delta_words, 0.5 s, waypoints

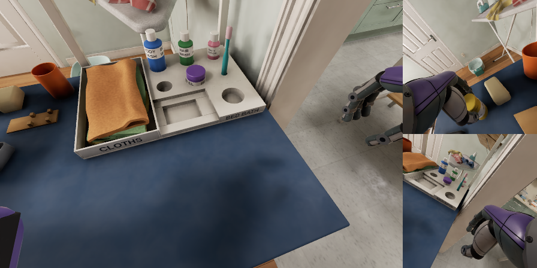R 264 232 172, 0 100 0, -22 0 98, 34, tips 15 22 124, 21 71 126, 4 71 125, -12 72 122. L -563 293 290, 0 100 0, 44 0 -90, 33, tips 15 -21 124, 24 -69 125, 6 -68 125, -10 -40 58. Base. Head 8 56. Camera 354, 0 83 56, 100 0 0

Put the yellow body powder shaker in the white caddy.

Rt500499500i500500500m500500500r500500500 L right 6 up 46 near 1 tipaway 0 close 15t502478495i498512497m500511496r500499499 B500500500 E500499
